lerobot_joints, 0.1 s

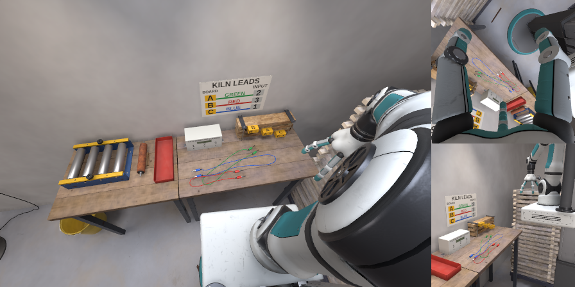R joints 49 -15 131 0 64 -139, 273 -251 464, 0 0 -100, 0 100 0, 158, tips 0 -90 147, 85 -28 147, 53 73 147, -53 73 147, -85 -28 147. Torso joints 857. Base. Camera 14 176 975, 59 -6 -80, -10 -100 0
{"j1.pos": 49.5, "j2.pos": -15.1, "j3.pos": 130.7, "j4.pos": -0.1, "j5.pos": 64.3, "j6.pos": -139.4, "grip.pos": 100, "thumb_x.pos": 0.0, "thumb_y.pos": -89.8, "thumb_z.pos": 146.7, "index_x.pos": 85.5, "index_y.pos": -27.9, "index_z.pos": 146.7, "middle_x.pos": 52.8, "middle_y.pos": 72.8, "middle_z.pos": 146.7, "ring_x.pos": -52.8, "ring_y.pos": 72.8, "ring_z.pos": 146.7, "little_x.pos": -85.5, "little_y.pos": -27.9, "little_z.pos": 146.7, "t1.pos": 857.2, "forward.pos": 0.0, "left.pos": 0.0, "turn_left.pos": 0.0}

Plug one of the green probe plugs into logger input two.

{"j1.pos": 49.4, "j2.pos": -15.2, "j3.pos": 130.8, "j4.pos": -0.1, "j5.pos": 64.3, "j6.pos": -139.3, "grip.pos": 100, "thumb_x.pos": 0.0, "thumb_y.pos": -89.8, "thumb_z.pos": 146.7, "index_x.pos": 85.5, "index_y.pos": -27.9, "index_z.pos": 146.7, "middle_x.pos": 52.8, "middle_y.pos": 72.7, "middle_z.pos": 146.7, "ring_x.pos": -52.8, "ring_y.pos": 72.7, "ring_z.pos": 146.7, "little_x.pos": -85.5, "little_y.pos": -27.9, "little_z.pos": 146.7, "t1.pos": 857.2, "forward.pos": 10.6, "left.pos": -28.7, "turn_left.pos": 2.4}
